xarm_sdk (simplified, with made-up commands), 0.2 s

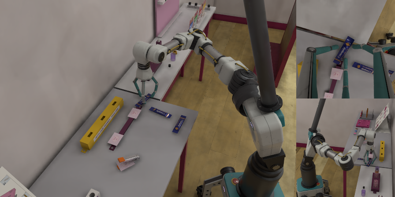R 571 -329 19, 0 0 -100, -77 64 0, 54, tips 0 -34 199, 29 16 199, -29 17 199. Base. Camera 550 690 947, 1 -74 -68, -100 3 -4
arm.set_servo_cartesian([570.9, -328.9, 18.6, -180.0, 0.0, -129.7])
arm.set_gripper_position(262)
arm.move_thumb(0.0, -33.5, 198.7)
arm.move_index(28.8, 16.5, 198.7)
arm.move_middle(-28.8, 16.9, 198.7)
base.move(0.0, 0.0, 0.0)

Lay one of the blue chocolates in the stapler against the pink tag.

arm.set_servo_cartesian([571.1, -328.6, 13.1, -179.9, 0.1, -129.7])
arm.set_gripper_position(202)
arm.move_thumb(0.0, -25.5, 197.7)
arm.move_index(18.8, 11.5, 196.7)
arm.move_middle(-19.8, 10.9, 196.7)
